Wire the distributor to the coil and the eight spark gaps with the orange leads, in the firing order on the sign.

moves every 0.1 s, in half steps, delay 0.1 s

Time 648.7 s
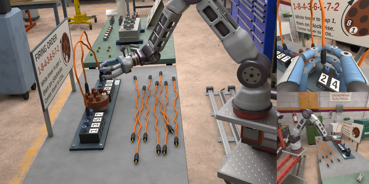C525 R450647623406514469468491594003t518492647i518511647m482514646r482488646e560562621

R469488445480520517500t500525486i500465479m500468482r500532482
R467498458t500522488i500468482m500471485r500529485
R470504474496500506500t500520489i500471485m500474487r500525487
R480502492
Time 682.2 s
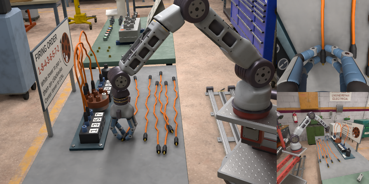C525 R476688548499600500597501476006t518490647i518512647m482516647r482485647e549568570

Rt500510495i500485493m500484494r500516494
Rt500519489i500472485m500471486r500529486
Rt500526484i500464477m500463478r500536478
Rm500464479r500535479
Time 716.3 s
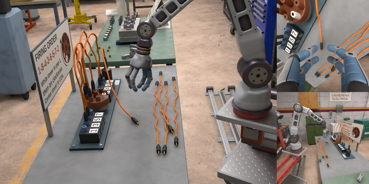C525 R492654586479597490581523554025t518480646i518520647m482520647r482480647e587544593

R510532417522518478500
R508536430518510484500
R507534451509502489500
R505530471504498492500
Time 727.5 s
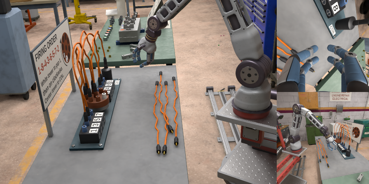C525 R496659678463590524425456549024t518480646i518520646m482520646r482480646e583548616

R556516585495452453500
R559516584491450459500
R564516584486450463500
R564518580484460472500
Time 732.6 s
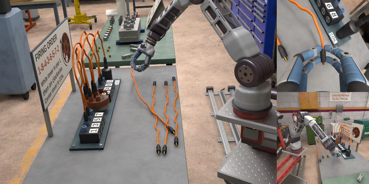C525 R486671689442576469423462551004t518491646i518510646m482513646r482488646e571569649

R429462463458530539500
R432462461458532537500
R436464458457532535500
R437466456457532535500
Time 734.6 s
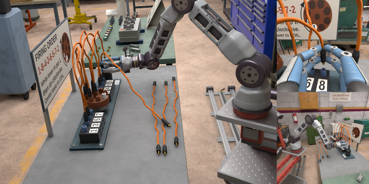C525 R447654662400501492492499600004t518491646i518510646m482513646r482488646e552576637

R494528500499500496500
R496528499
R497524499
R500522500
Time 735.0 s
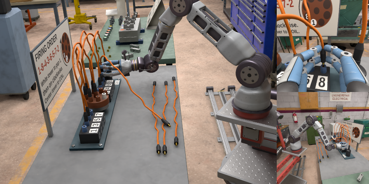C525 R446660662400502492492500600004t518491646i518510646m482513646r482488646e550579638

R502520499
R500522500
R502526499
R504532499
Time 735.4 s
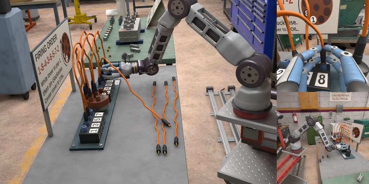C525 R445664662400502492492500600004t518491646i518510646m482513646r482488646e548581640

R504532499
R504532499501500496500
R504526501
hold
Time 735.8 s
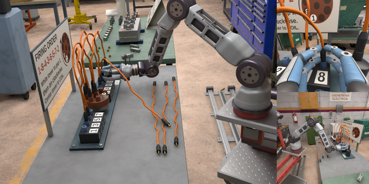C525 R446665662400500491491499600004t518491646i518510646m482513646r482488646e547583640

hold
R502522499
R502512499
R502502499
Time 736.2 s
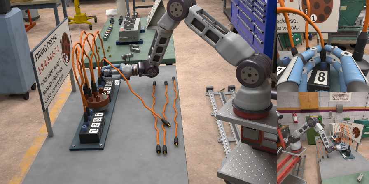C525 R446665662400501491491499600004t518491646i518510646m482513646r482488646e547584641

R500498500
R500498500
R500498500
hold
hold
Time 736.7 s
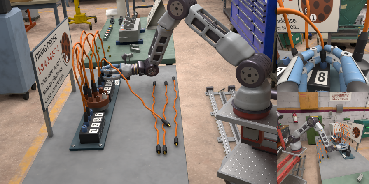C525 R446665662400502492492499600004t518491646i518510646m482513646r482488646e548582640

R500496500
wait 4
R500498500t500521488i500469481m500468481r500532481
R500500500t500509494i500484491m500482491r500517491
R502500499t500495500i500502499m500500499r500499499
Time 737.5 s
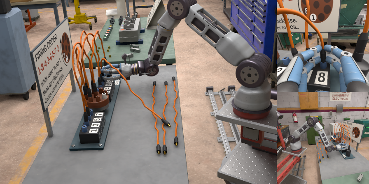C525 R446665662400503492492499600004t518491646i518510646m482513646r482488646e548582640

R506500500t500490501i500510501m500506501r500493501
R518498498497500499500t500489502i500511502m500507501r500492501
R532496496496502495500i500510501m500507500r500493500
R552494485493502492500t500498500i500504500m500503500r500497500
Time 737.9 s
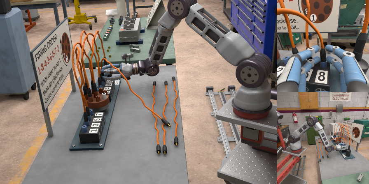C525 R447665662400503492492500600019t518482646i518517646m482518647r482482647e549581640

R567492474489500485500
R581490458477494474500i500499500m500499500r500501500
R586486448467488465500
R584484441463484458500
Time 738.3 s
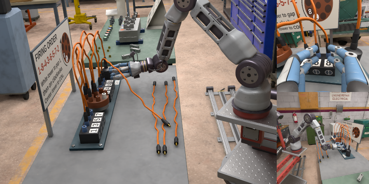C525 R460663657401513490492510599025t518480646i518521646m482521647r482479646e557572637

R575482439463484451500
R568478438467488446500
R562476433473492444500
R558476428480496446500
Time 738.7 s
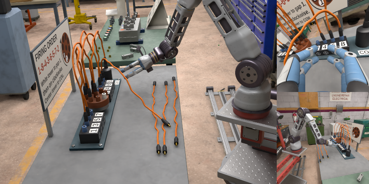C525 R477660644412540474490537592024t518480646i518520647m482520647r482480646e572557628

R557476424484502446500
R554474421487506449500
R551474418491510454500
R548476417494512458500
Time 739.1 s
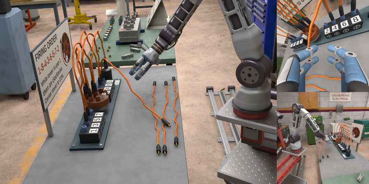C525 R489656628432566469507549587024t518480646i518520647m482520647r482480646e587546613

R545478413493516460500
R543482414494520462500
R543486412494522464500
R541488413495522466500
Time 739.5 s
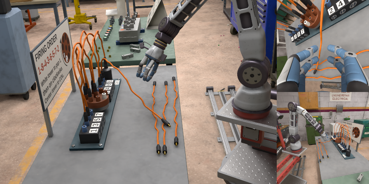C525 R500652610449582472531547583024t518480646i518520647m482520647r482480646e599541600

R539492413497524465500
R537498416501526464500
R536502417503530465500
R536508417509530470500
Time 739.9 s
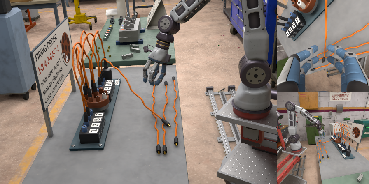C525 R509651593467592479555537575024t518480646i518520647m482520647r482480646e606540594

R537512416516530472500
R540522411522524476500
R541532408523518480500
R538538418518508484500
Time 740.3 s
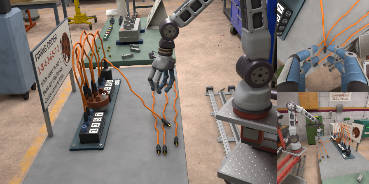C525 R517654575483598494574517565024t518480646i518520647m482520647r482480646e606540590

R530540433513498487500
R521536455507494489500
R515532474503494491500
R507518489
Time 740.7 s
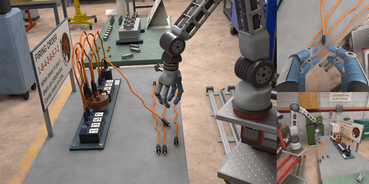C525 R524662561492600506576503565024t518480646i518520647m482520647r482480646e599541584

hold
hold
hold
R492520515496502499500
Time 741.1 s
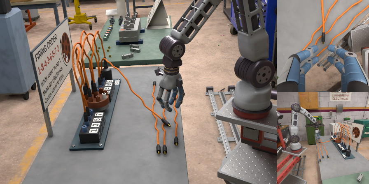C525 R525664560494600506575501566024t518480646i518520647m482520647r482480646e597542583

R484542528490504501500
R477562539486506503500
R476570542485508505500
R480570534489506504500
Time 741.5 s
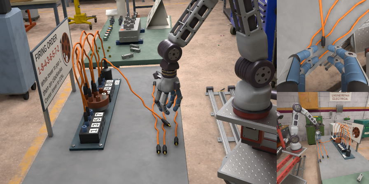C525 R522671565494600500577505564024t518480646i518520647m482520647r482480646e591543584

R486560521492504503500
R492544509
R496532501
R499520498
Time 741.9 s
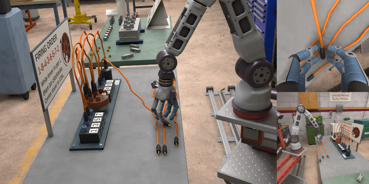C525 R519684569492599494579510561024t518480646i518520647m482520647r482480646e580547584

R502512499499500503500
R510504505494500506500
R519502513491500511500
R525500519491500511500
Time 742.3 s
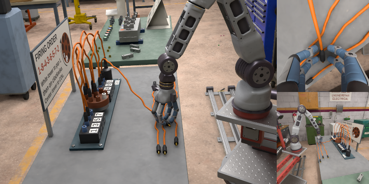C525 R519687570490599492578513561022t518480646i518518646m482520647r482480646e579547584

R528498522493500511500i500505502
R520490516
R510480505500500500500i500506502
R494478483508500487500i500503501
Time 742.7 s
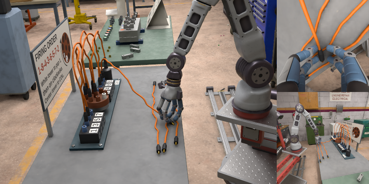C525 R524686573483598487577521560023t518480646i518519646m482520646r482480646e585545588

R482478466517500475500i500500499
R475476464519500475500i500499499
R480474471515500482500
R489480480508500491500
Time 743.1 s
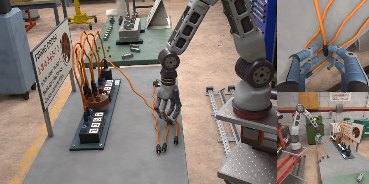C525 R522681568496600497579505561025t518480646i518521646m482520646r482480646e583546584

hold
hold
hold
R504492499
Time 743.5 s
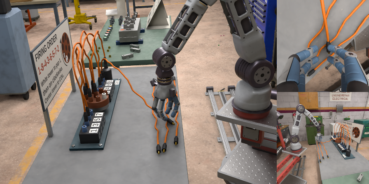C525 R521678566500600500579500561024t518480646i518520646m482520646r482480646e582546582

R508482497501498502500
R514470497504496505500
R518464496506498506500
R518462492507502508500
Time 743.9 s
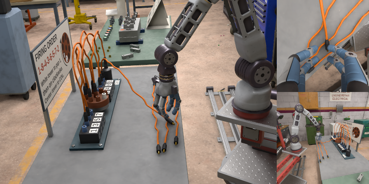C525 R523674566497600502578501562024t518480646i518520646m482520646r482480646e586545583

R517470488506504506500
R513488489505502503500
R508506493504500499500
hold
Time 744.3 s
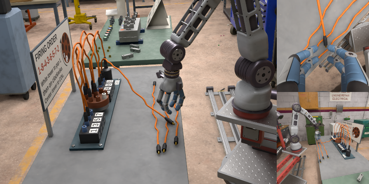C525 R526670564494600506579501561024t518480646i518520646m482520646r482480646e594542583

hold
hold
hold
R496514506508486499500
R492530515519472500500
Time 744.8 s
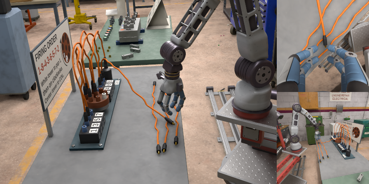C525 R526670564494600507579500562024t518480646i518520646m482520646r482480646e593543583

R489546523527460499500
R487552525530456501500
R489552523523464501500
R493542517513478502500
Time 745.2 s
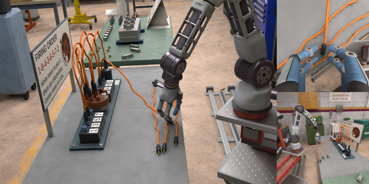C525 R523680569490597523559487580024t518480646i518520646m482520646r482480646e585546578

R496530512506490500500
R498522507
R497514505
R499508503
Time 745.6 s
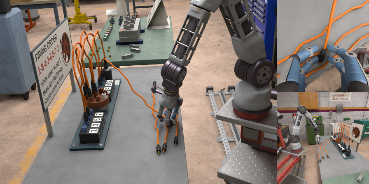C525 R522686571488596527553483583024t518480646i518520646m482520646r482480646e579548575

hold
hold
hold
R501502502t500503500i500497500m500497500r500499500
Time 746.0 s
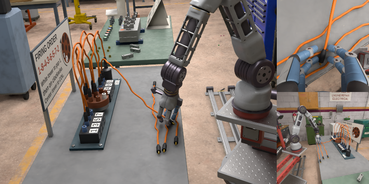C525 R522686571488596526553484583024t518480646i518520646m482520646r482480646e578549575

Rt500505500i500496500m500495500
hold
Rt500504500i500496500m500495500r500499501
Rt500504500i500496500m500495500
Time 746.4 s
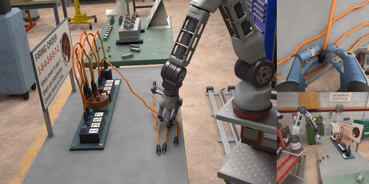C525 R522686572488596526553484583017t518484646i518517646m482516646r482480646e578549575

R500502500t500504500i500496500m500495500r500499501
Rt500504500i500496500m500495500
Rt500504500i500496500m500495500
Rt500504500i500496500m500501500
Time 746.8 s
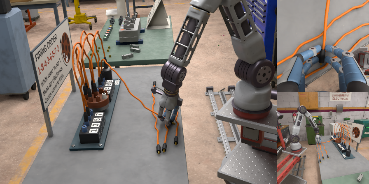C525 R522686571488596526553484583008t518489646i518513646m482511647r482480646e578549575

Rt500502500i500495500
Rt500499500i500495500m500501500
Ri500494500
Ri500493499
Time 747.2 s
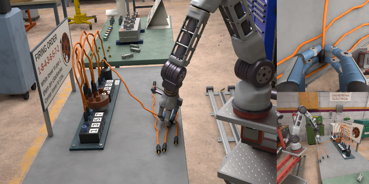C525 R522686571488596526553484583005t518489647i518511647m482512647r482480646e578549575

Ri500493499
Ri500492499
Rt500507498i500491496m500492497r500506499
Rt500517492i500478487m500478489r500520492
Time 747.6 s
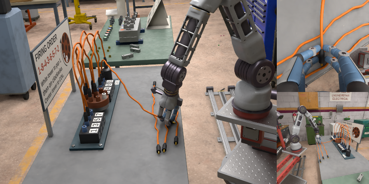C525 R522686571488596526553484583004t518487648i518507648m482512647r482480646e578549575

Rt500526486i500466477m500467480r500532484
R500494500499500503500t500528484i500462473m500465477r500535481
R496480499497500505500t501522489i500469481m500472485r500526489
R484466503495500510500t501520490i500471483m500475486r500523490
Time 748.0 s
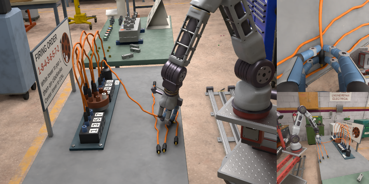C525 R522686572487596526553485583003t518488647i518507648m482509646r482483645e579548575

R468454511489500516500
R452448520482494523500
R435448528474484530500
R434456528475478532500
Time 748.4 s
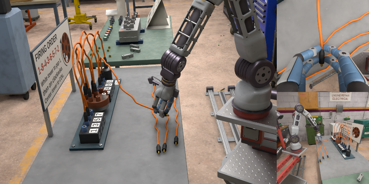C525 R514676574475595516552499585003t518488647i518507648m482509646r482483645e586545581

R442464528483478531500t500522489i500470482m500473485r500525489
R452472520489480529500t500521490i500471483m500474486r500523490
R454474521493480530500
R444470527497480537500
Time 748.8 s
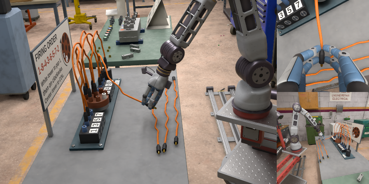C525 R502669578454589499536520591003t518488647i518507648m482509646r482483645e592543588

R434466528501478542500
R435466526506480542500
R437468527509486541500t501523488i500468480m500471483r500527487
R435468528513492544500i500468479
